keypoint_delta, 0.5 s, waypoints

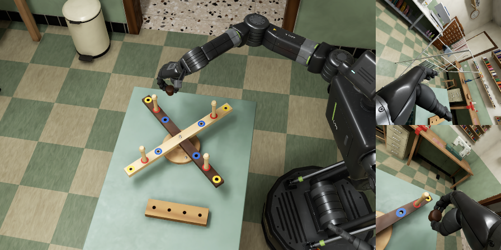R -116 1295 1013, -1 100 1, -90 -1 43, 27, tips 15 25 124, 24 67 126, 6 66 125, -10 41 57, -22 41 52. L 309 1086 327, -95 6 32, 28 -34 90, 96, tips 15 12 123, 21 -106 124, 4 -106 125, -13 -107 122, -28 -104 102. Base. Camera 1464, -3 84 55, 100 4 0

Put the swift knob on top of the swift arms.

R524495382490500516512500485t502517496i499489497m500493498r499502498l500501500 L500500499500500501500500501 B500500500
